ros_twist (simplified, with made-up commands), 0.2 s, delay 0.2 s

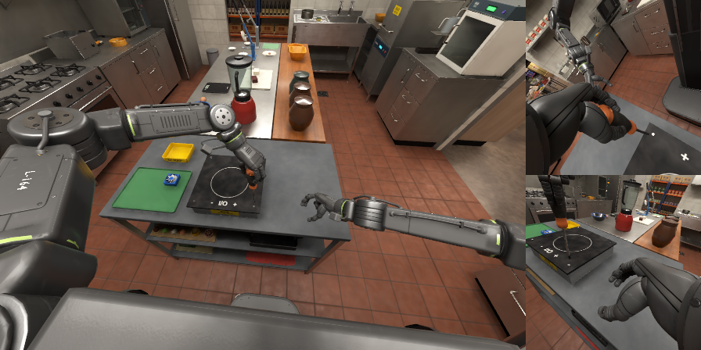R 418 -116 173, -13 51 -85, 97 25 1, 44, tips 12 11 104, 20 67 105, 5 68 105, -8 34 55, -18 33 50. L 466 78 276, 0 0 -100, 42 91 0, 25, tips 13 -19 104, 19 -55 105, 5 -58 105, -9 -36 47, -18 -35 43. Base. Head 6 51. Camera 130 7 720, 62 6 -78, 10 -99 0

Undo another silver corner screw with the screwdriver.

right_twist: {linear: {x: 0.000, y: 0.000, z: 0.000}, angular: {x: 0.00, y: 0.00, z: 0.00}}
right_gripper: {position: 0.044}
right_thumb: {thumb_x: 0.000, thumb_y: 0.000, thumb_z: 0.000}
right_index: {index_x: 0.000, index_y: 0.000, index_z: 0.000}
right_middle: {middle_x: 0.000, middle_y: 0.000, middle_z: 0.000}
right_ring: {ring_x: 0.000, ring_y: 0.000, ring_z: 0.000}
right_little: {little_x: 0.000, little_y: 0.000, little_z: 0.000}
left_twist: {linear: {x: -0.009, y: 0.001, z: -0.023}, angular: {x: 0.00, y: 0.00, z: 0.00}}
left_gripper: {position: 0.010}
left_thumb: {thumb_x: 0.000, thumb_y: 0.000, thumb_z: 0.000}
left_index: {index_x: 0.000, index_y: 0.000, index_z: 0.000}
left_middle: {middle_x: 0.000, middle_y: 0.000, middle_z: 0.000}
left_ring: {ring_x: 0.000, ring_y: 0.000, ring_z: 0.000}
left_little: {little_x: 0.000, little_y: 0.000, little_z: 0.000}
cmd_vel: {linear: {x: 0.000, y: 0.000}, angular: {z: 0.00}}
head: {pan: 0.00, tilt: 0.00}
